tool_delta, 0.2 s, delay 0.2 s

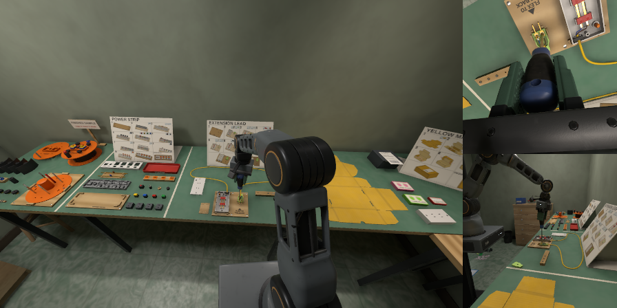R 42 554 462, -5 98 -17, -96 0 28, 31. Base. Camera 745, 0 65 76, 100 0 0

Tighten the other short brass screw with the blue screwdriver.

R500500503492500549491
